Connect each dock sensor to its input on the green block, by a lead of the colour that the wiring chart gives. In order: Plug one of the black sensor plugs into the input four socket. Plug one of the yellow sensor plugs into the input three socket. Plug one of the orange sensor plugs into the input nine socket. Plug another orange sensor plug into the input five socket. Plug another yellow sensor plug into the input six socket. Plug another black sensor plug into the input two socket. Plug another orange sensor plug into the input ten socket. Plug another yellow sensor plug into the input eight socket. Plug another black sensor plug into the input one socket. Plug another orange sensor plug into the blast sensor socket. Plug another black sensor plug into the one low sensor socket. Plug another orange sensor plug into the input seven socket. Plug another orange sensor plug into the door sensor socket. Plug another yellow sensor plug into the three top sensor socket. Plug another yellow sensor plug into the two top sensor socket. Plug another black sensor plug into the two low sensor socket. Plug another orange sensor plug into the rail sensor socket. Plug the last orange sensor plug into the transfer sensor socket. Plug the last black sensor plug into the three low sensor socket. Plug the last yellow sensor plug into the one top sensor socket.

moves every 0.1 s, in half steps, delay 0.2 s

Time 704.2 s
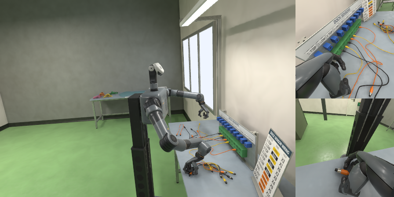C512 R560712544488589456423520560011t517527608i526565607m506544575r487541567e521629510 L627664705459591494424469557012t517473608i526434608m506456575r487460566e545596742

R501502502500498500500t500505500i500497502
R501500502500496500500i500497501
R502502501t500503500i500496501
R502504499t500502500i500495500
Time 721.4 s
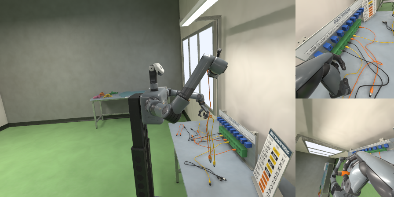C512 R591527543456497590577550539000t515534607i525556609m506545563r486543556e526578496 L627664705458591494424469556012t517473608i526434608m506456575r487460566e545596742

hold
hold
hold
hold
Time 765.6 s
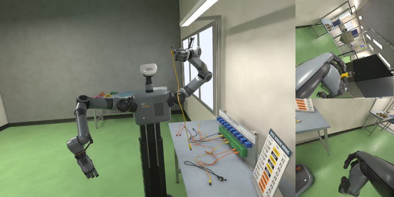C512 R404665500509591541550532419012t518526607i526566609m506544575r487540567e377569575 L536497525403486480486466593002t517468608i525445609m506455563r486457556e613545626

hold
hold
hold
hold
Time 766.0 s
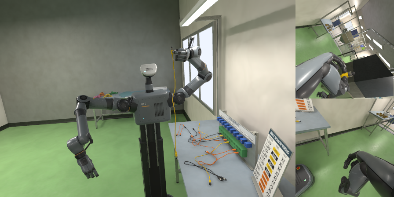C512 R404664500509591541550532419012t518526607i526566609m506544575r487540567e377569575 L536497525403486480486466593002t517468608i525445609m506455563r486457556e613545626

hold
hold
hold
hold
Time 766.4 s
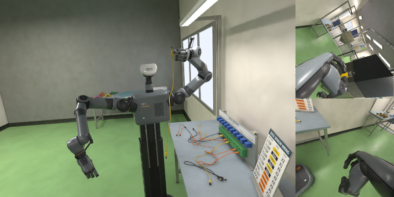C512 R404665500509591541550532419012t518526607i526566609m506544575r487540567e377569575 L536497525403486480486466593002t517468608i525445609m506455563r486457556e613545626

hold
hold
hold
hold
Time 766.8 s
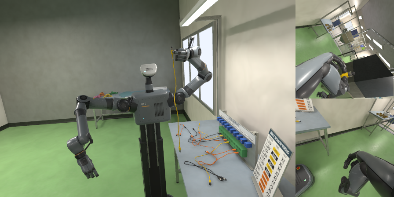C512 R404665500509591541550532419012t518526607i526566609m506544575r487540567e377569575 L536497525403486480486466593002t517468608i525445609m506455563r486457556e613545626

hold
hold
L507508493502498500500
L517518487504494499500
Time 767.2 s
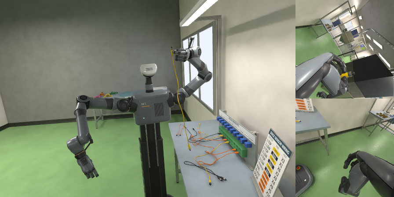C512 R404665500509591541550532419012t518526607i526566609m506544575r487540567e377569575 L536497525403486480486466593002t517468608i525445609m506455563r486457556e613545626

L529530477506490499500
L536538470508488499500
L536542468508488499500
L536542468508488499500
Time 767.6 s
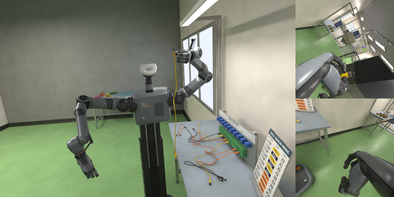C512 R404665500509591541550532419012t518526607i526566609m506544575r487540567e377569575 L539500522404487476482463591002t517468608i525445609m506455563r486457556e615547626

L536544468508488499500
L536542468508488499500
L536542468510488500500
L536542468510488500500
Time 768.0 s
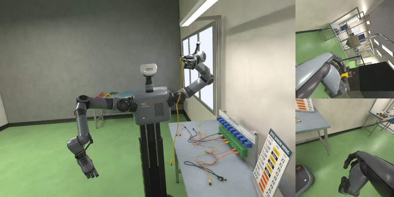C512 R404664500509591541550532419012t518526607i526566609m506544575r487540567e377569575 L547510515406489466474458587002t517468608i525445609m506455563r486457556e618552624

L538542469508486499500
L538542469508486499500
L536542468509486498500
L536542468511486498500
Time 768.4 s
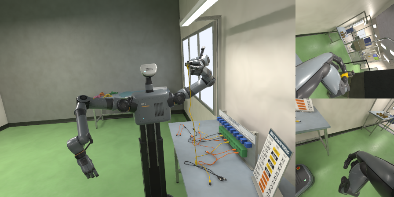C512 R404665500509591541550532419012t518526607i526566609m506544575r487540567e377569575 L556519508410492457466452581002t517468608i525445609m506455563r486457556e620556623

L536542468510486500500
L534540470508486499500
L529534475506490499500
L523528486506492499500
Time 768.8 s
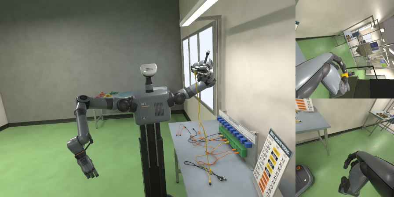C512 R404664500509591541550532419012t518526607i526566609m506544575r487540567e377569575 L564529501415496448457447573002t517468608i525445609m506455563r486457556e620557623

L526542515514492499500
L532564547525494498500e536604494
L545568576528492501500t502494498e530630502
L555564596528490501500t503492497i500508494e517634515
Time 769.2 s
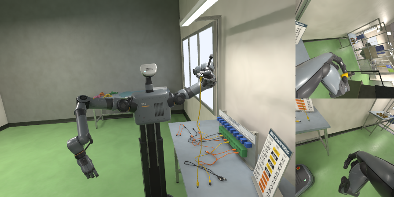C512 R404665499509591541550532419012t518526607i526566609m506544575r487540567e377569575 L570537498419501442452442566002t517468608i525445609m506455563r486457556e622561622

L559556609524490502500t503491497i499509494
L558548613520490504500t503490496i499510493
L556552612519490506500t502489495i499511492
L559556607521490506500t502488495i499512492
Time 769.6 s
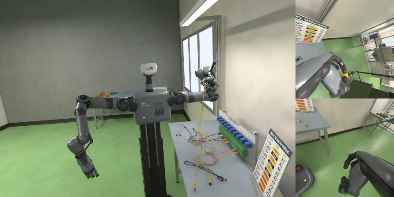C512 R404664499509591541550532419012t518526607i526566609m506544575r487540567e377569575 L582551517423511437449430550002t517468608i525445609m506455563r486457556e626590624

L563564601521490508500
L561572597520492512500t503488495e460568562
L560580595519492516500e449552588
L558584592519492518500e436532612
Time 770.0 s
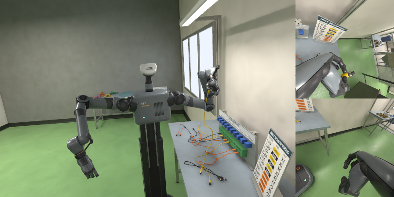C512 R404665500509591541550532419012t518526607i526566609m506544575r487540567e377569575 L595564541428516432450421536001t517468608i525445609m506455563r486457556e619612633

L555586590515490517500e421518618
L553590589511488518500e411520606
L551592585507486520500e405524586
L554594579503482517500e401518575
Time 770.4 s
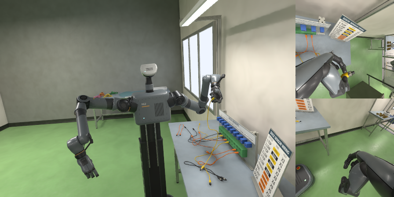C512 R404664500509591541550532419012t518526607i526566609m506544575r487540567e377569575 L608582560431515429458412522001t518468608i525445609m506455563r486457556e605621655

L554598573501474514500e398520556
L551604566504468513500e404526533
L543610555512466512500e415524521
L534616545518464512500e423524508
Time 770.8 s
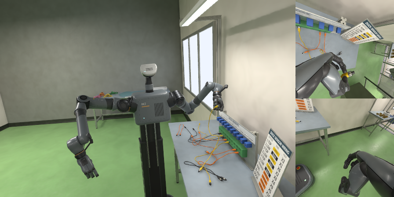C512 R404664500509591541550532419012t518526607i526566609m506544575r487540567e377569575 L620602578441508420468406515001t518468608i525445609m506455563r486457556e583627671

L526620537526460511500e430520503
L516624532532458512500
L507624526541458512500
L500622522545458510500
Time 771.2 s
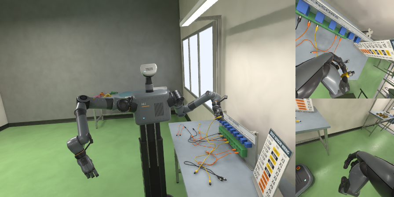C512 R404664500509591541550532419012t518526607i526566609m506544575r487540567e377569575 L628628589464513408476403495001t518468608i525445609m506455563r486457556e565632673

L492616521545456508500
L489606516546456506500
L492596513546456503500
L496592509547456501500
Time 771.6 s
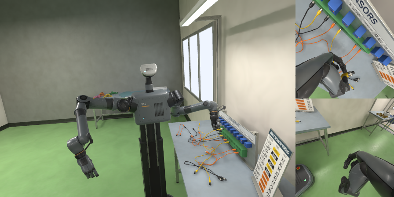C512 R404664500509591541550532419012t518526607i526566609m506544575r487540567e377569575 L630656595492540409490408461001t518468608i525445609m506455563r486457556e555631676

L507592505547456499500
L522594504549456497500e536550448
L542590502550460495500e538574414
L555578498548466495500e545572403
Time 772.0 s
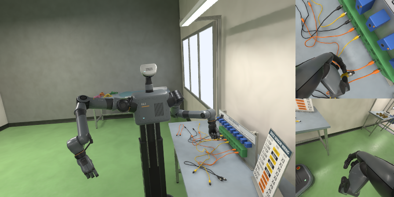C512 R404665500509591541550532419012t518526607i526566609m506544575r487540567e377569575 L630677598518568429509427432001t518468608i525445609m506455563r486457556e556634673

L562554495538474493500e544554408
L562532497525482495500e531540420
L551518499513490496500e522528437
L539508499504496499500e519514463
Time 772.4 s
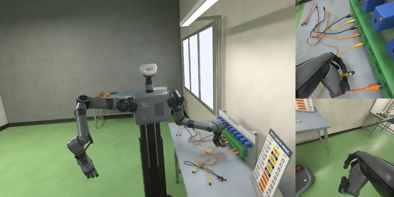C512 R404664499509591541550532419012t518526607i526566609m506544575r487540567e377569575 L641695600534585461525452416001t518468608i525445609m506455563r486457556e564648655

L523502498
Lt502490496i499511493
Lt501494497i499507495
L502498500t501495498i499506496
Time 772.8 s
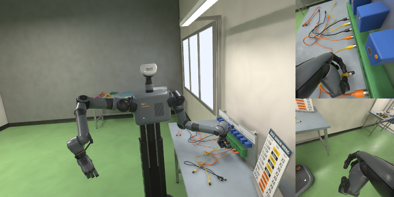C512 R404664500509591541550532419012t518526607i526566609m506544575r487540567e377569575 L649698600536587467529456415001t518468608i525445609m506455563r486457556e568651646

hold
hold
L502500500
L504500499
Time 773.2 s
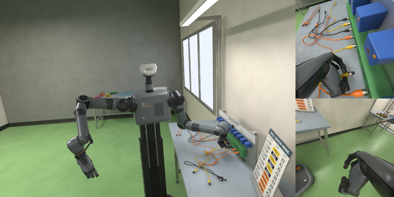C512 R404665500509591541550532419012t518526607i526566609m506544575r487540567e377569575 L649698600537587467529456415002t517468608i525445609m506455563r486457556e568651646

L502500498
hold
hold
hold
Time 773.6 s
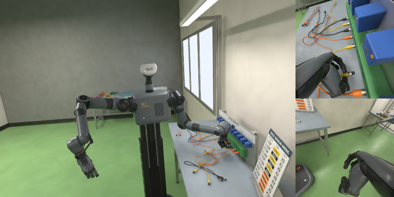C512 R404664500509591541550532419012t518526607i526566609m506544575r487540567e377569575 L650698600537587467529456415002t517468608i525445609m506455563r486457556e568651646

hold
hold
hold
hold
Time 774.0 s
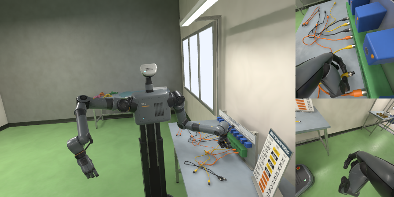C512 R404664500509591541550532419012t518526607i526566609m506544575r487540567e377569575 L650698600537587467529456415002t517468608i525445609m506455563r486457556e568651646

hold
hold
hold
hold
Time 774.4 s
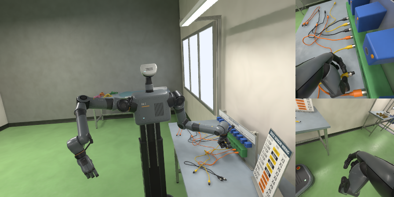C512 R404665500509591541550532419012t518526607i526566609m506544575r487540567e377569575 L650698600537587467529456415002t517468608i525445609m506455563r486457556e568651646

L507498503502510500500e499502496
L513498506502518500500e497504493
L515500507502522502500e502500502
L517498507502520502500
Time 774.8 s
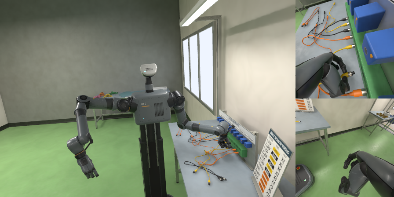C512 R404664500509591541550532419012t518526607i526566609m506544575r487540567e377569575 L650697600536587467526457414002t517468608i525445609m506455563r486457556e568652645

L515498505500512500500
L514500501
L514500501
L512498500
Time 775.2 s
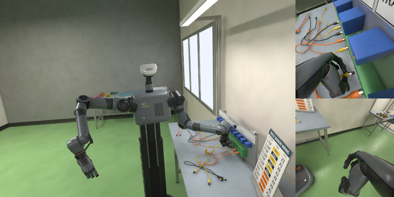C512 R404664500509591541550532419012t518526607i526566609m506544575r487540567e377569575 L653697601530588463515457411002t517468608i525445609m506455563r486457556e570651646

L508498499
L506500499500500500500t502493497i499507495
Lt502492497i499508495
Lt502491497i499510494
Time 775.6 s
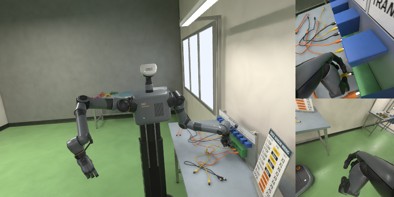C512 R404665500509591541550532419012t518526607i526566609m506544575r487540567e377569575 L655697601530588463515457411002t517468608i525445609m506455563r486457556e571651646

Lt503490496i499511493
Lt503488495i499512492
hold
hold
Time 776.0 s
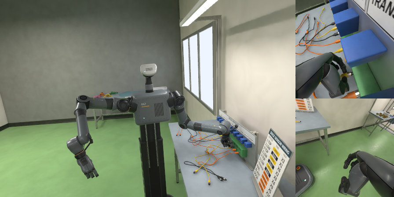C512 R404665500509591541550532419012t518526607i526566609m506544575r487540567e377569575 L655697601530588463515457411001t516468608i525445609m506455563r486457556e571651645

Lt504488495
hold
hold
hold
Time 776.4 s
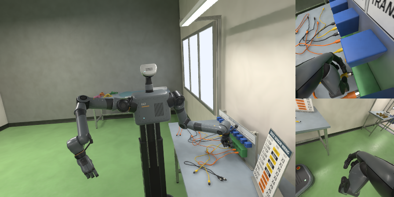C512 R404665500509591541550532419012t518526607i526566609m506544575r487540567e377569575 L655697601530588463515457411001t516468608i525445609m506455563r486457556e571651645

hold
L504498501
hold
hold
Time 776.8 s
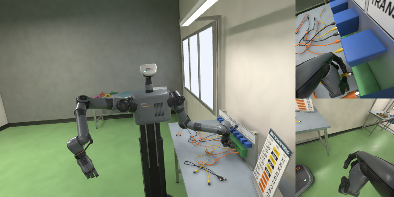C512 R404665500509591541550532419012t518526607i526566609m506544575r487540567e377569575 L655697601530588463515457411001t516468608i525445609m506455563r486457556e571651645

hold
hold
hold
hold
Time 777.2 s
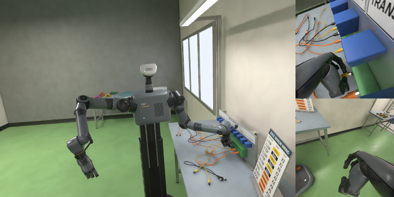C512 R404665500509591541550532419012t518526607i526566609m506544575r487540567e377569575 L655697601530588463515457411001t516468608i525445609m506455563r486457556e571651645

hold
hold
L504494499499500494500
L505488495500500488500t505482491i499517487m500500501r500500501
